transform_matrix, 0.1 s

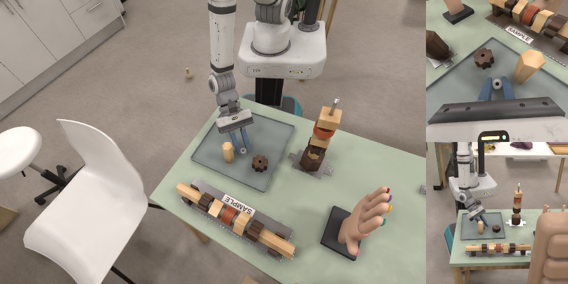R 558 -38 22, 61 37 -70, 51 -86 0, 21. Camera 951 47 656, -52 -24 -82, -23 96 -14
matrix: 0.604 0.511 0.612 0.558 0.357 -0.859 0.366 -0.038 0.713 -0.002 -0.701 0.022; gripper: 0.021

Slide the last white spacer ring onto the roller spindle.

matrix: 0.599 0.523 0.607 0.559 0.366 -0.853 0.374 -0.035 0.713 -0.002 -0.701 0.045; gripper: 0.000
